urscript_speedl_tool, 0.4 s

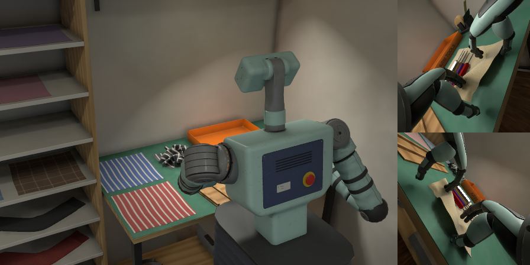R 367 993 1600, -19 96 18, -69 -26 67, 41, tips 13 12 104, 18 66 105, 3 67 105. L 264 983 1550, 0 100 3, 7 3 -100, 56, tips 13 -5 105, 18 -73 105, 3 -74 106. Base. Camera 1013, 1 44 90, 100 -2 0

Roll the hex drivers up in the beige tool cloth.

speedl(in_tool([-0.001, 0.018, 0.006, 0.00, 0.00, 0.00]), a=5) # right
rq_move(124) # right
set_thumb([0.000, 0.000, 0.000]) # right
set_index([0.000, 0.000, 0.000]) # right
set_middle([0.000, 0.000, 0.000]) # right
speedl(in_tool([0.000, 0.000, 0.000, 0.00, 0.00, 0.00]), a=5) # left
rq_move(78) # left
set_thumb([0.000, 0.000, 0.000]) # left
set_index([0.000, 0.000, 0.000]) # left
set_middle([0.000, 0.000, 0.000]) # left
set_base([0.000, 0.000, 0.000])
